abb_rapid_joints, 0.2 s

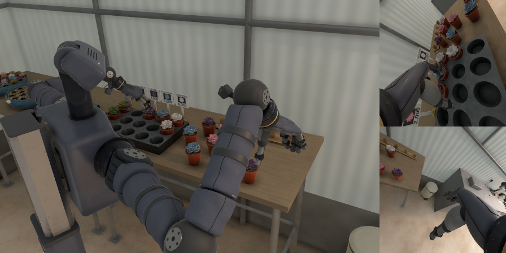R joints 63 101 -19 113 101 -92 20, 364 -450 389, 0 0 -100, 100 0 0, 96, tips 15 -12 123, 21 106 124, 4 106 125, -13 107 122, -28 104 102. L joints 106 98 -107 104 104 -52 -44, 455 484 143, 15 13 -98, -75 66 -3, 83, tips 15 3 124, 24 -95 125, 7 -96 125, -10 -40 66, -21 -39 60. Torso joints 650. Base. Camera -200 -906 875, 50 72 -49, 80 -59 -6
T_ROB_R: MoveAbsJ [62.6,100.6,-19.5,113.5,101.4,-92.1,19.6], vmax, fine, tool0;
T_ROB_R: g_MoveTo 96.0;
T_ROB_R: Set_thumb [14.9,-12.1,123.1];
T_ROB_R: Set_index [21.1,105.7,124.2];
T_ROB_R: Set_middle [4.0,106.3,125.3];
T_ROB_R: Set_ring [-12.5,106.7,121.6];
T_ROB_R: Set_little [-28.2,104.4,102.2];
T_ROB_L: MoveAbsJ [106.3,98.0,-107.1,104.2,104.2,-52.5,-44.4], vmax, fine, tool0;
T_ROB_L: g_MoveTo 83.3;
T_ROB_L: Set_thumb [15.1,2.6,124.5];
T_ROB_L: Set_index [23.9,-95.4,125.5];
T_ROB_L: Set_middle [6.6,-95.8,125.5];
T_ROB_L: Set_ring [-9.8,-40.1,66.2];
T_ROB_L: Set_little [-21.1,-39.0,59.5];
Set_torso [650.3];
Set_base [0.0,0.0,0.0];

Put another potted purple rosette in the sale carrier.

T_ROB_R: Set_thumb [14.9,-12.0,123.1];
T_ROB_L: MoveAbsJ [104.3,90.5,-107.0,104.8,98.7,-48.2,-34.5], vmax, fine, tool0;
T_ROB_L: g_MoveTo 83.4;
T_ROB_L: Set_thumb [15.2,2.5,124.5];
T_ROB_L: Set_index [23.8,-95.6,125.5];
T_ROB_L: Set_middle [6.5,-96.0,125.5];
T_ROB_L: Set_ring [-9.8,-39.9,66.8];
T_ROB_L: Set_little [-20.9,-38.9,59.6];
Set_base [0.1,0.0,0.0];
